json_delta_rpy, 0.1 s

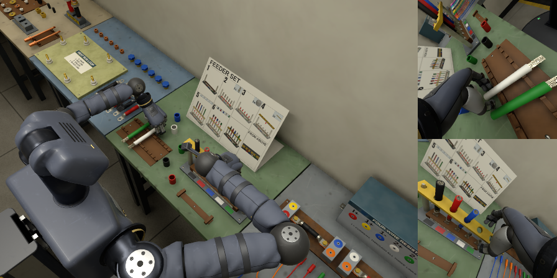R 481 -81 1002, 0 0 -100, 100 9 0, 50, tips 15 14 124, 24 79 125, 7 79 125, -10 40 66, -21 39 59. L 508 359 825, 10 13 -99, 0 99 13, 29, tips 15 -25 124, 23 -69 125, 7 -68 125, -10 -40 66, -21 -40 59. Base. Camera 11 -491 2027, 42 43 -80, 72 -69 0

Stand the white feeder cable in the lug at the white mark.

{"left": {"grip": 0.20}}
